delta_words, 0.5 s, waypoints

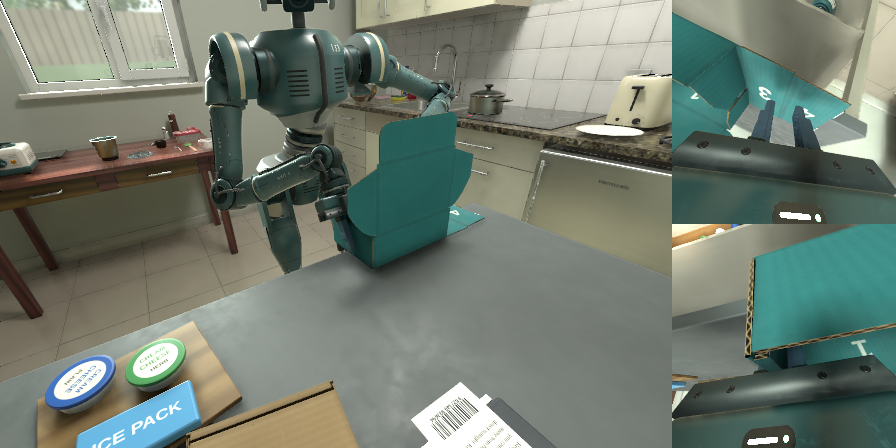R 27 374 597, 28 85 -44, 85 0 53, 9. L 269 358 819, 10 77 -63, 82 30 49, 26. Base. Camera 1203, -2 47 88, 100 4 0

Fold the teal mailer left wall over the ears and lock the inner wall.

R right 1 down 13 near 2 tipaway 0 close 3 L right 25 down 22 away 77 tipnear 14 ccw 5 tipright 14 open 36 B500500500
